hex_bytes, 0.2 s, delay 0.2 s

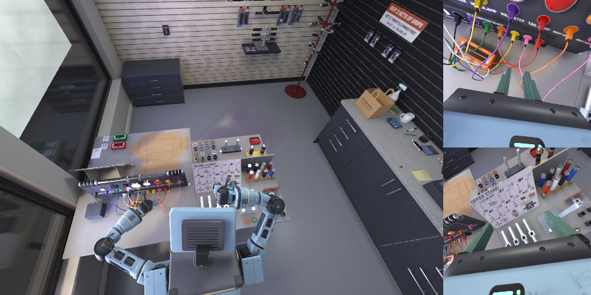R 57 1165 497, 9 75 65, 99 1 -14, 108. L -497 1461 479, -10 88 46, 98 0 21, 26. Base. Camera 1642, 3 82 57, 100 -3 0

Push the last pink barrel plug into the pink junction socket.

80080080080080080003B61F7C25FD8216797A6C40800800800
